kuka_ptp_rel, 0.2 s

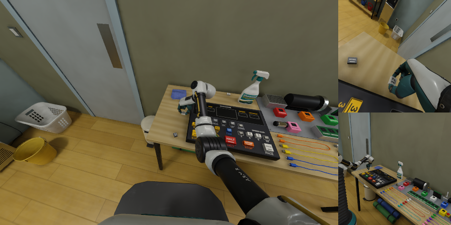R joints 46 -7 63 29 -94 -63, 596 -67 72, 0 0 -100, 28 96 0, 10, tips 15 29 124, 16 65 125, 6 44 69, -10 40 61, -21 39 55. Torso joints 399. Base. Camera 78 3 649, 66 4 -75, 5 -100 0

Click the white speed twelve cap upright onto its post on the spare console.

PTP_REL {A1 -5.97, A2 2.48, A3 12.84, A4 -1.99, A5 -0.41, A6 11.74}
GRIP(0.0)
SET_thumb({thumb_x 0.7, thumb_y 1.0, thumb_z -0.2})
SET_middle({middle_x 0.1, middle_y 0.1, middle_z -1.8})
SET_ring({ring_x 0.1, ring_y -0.1, ring_z -1.8})
SET_little({little_x -0.2, little_y 0.0, little_z -1.2})
